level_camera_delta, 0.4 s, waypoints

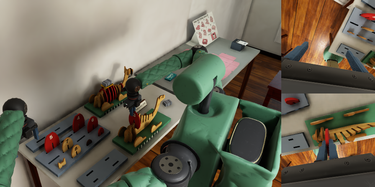R -4 1086 1265, 1 100 1, 63 -1 78, 7. L -463 912 823, 0 100 0, 47 0 88, 110. Base. Camera 1296, 2 59 80, 100 -4 0

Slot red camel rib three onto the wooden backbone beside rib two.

R500565500499502501493 L500500499 B500500500
